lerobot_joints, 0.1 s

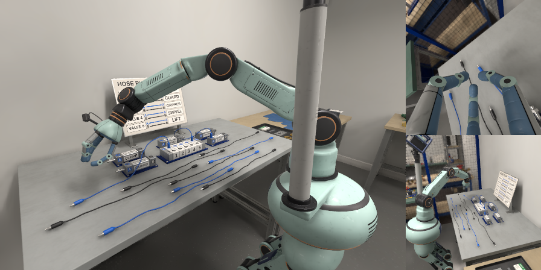R joints -42 50 63 47 45 75, 444 603 994, -9 70 -71, 40 -63 -66, 21, tips 0 -18 147, 16 10 147, -16 10 147. Torso joints 279. Base. Camera -249 714 1321, 69 -63 -36, -66 -75 3
{"j1.pos": -41.8, "j2.pos": 49.5, "j3.pos": 63.4, "j4.pos": 46.9, "j5.pos": 44.5, "j6.pos": 75.0, "grip.pos": 15, "thumb_x.pos": 0.0, "thumb_y.pos": -18.0, "thumb_z.pos": 146.6, "index_x.pos": 16.4, "index_y.pos": 9.6, "index_z.pos": 146.5, "middle_x.pos": -15.7, "middle_y.pos": 9.5, "middle_z.pos": 146.5, "t1.pos": 278.6, "forward.pos": 0.0, "left.pos": 0.0, "turn_left.pos": 0.0}

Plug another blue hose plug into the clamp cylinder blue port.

{"j1.pos": -41.4, "j2.pos": 55.0, "j3.pos": 61.8, "j4.pos": 52.1, "j5.pos": 43.3, "j6.pos": 81.6, "grip.pos": 15, "thumb_x.pos": 0.0, "thumb_y.pos": -18.5, "thumb_z.pos": 146.5, "index_x.pos": 16.2, "index_y.pos": 9.4, "index_z.pos": 146.4, "middle_x.pos": -16.2, "middle_y.pos": 9.6, "middle_z.pos": 146.4, "t1.pos": 278.6, "forward.pos": -0.1, "left.pos": 0.1, "turn_left.pos": 0.0}
